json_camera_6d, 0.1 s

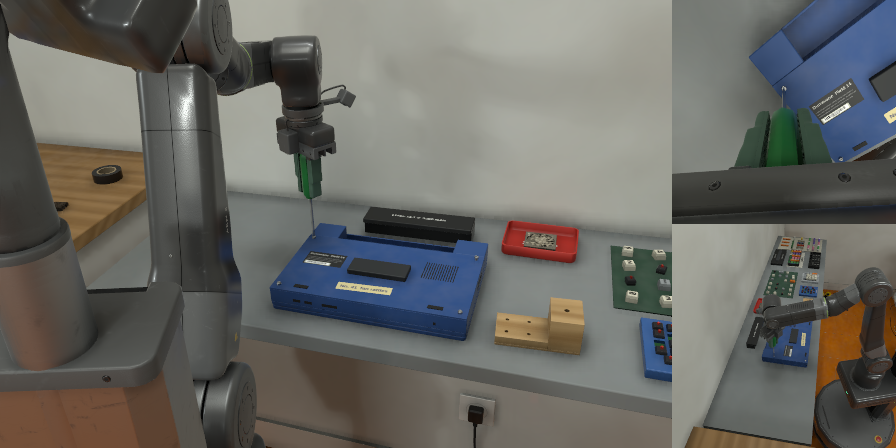R -47 -65 1124, 6 88 47, 61 34 -72, 24. Base. Camera 1438, -5 -88 -47
{"arm": {"position": [-0.047, -0.065, 1.124], "rotation": [0.789, -0.328, 0.520, 0.612, 0.338, -0.715], "gripper": 0.024}, "base": [0.000, 0.000, 0.000]}

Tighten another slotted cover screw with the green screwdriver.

{"arm": {"position": [-0.047, -0.068, 1.123], "rotation": [0.599, -0.401, 0.693, 0.799, 0.248, -0.548], "gripper": 0.000}, "base": [0.000, 0.000, 0.000]}
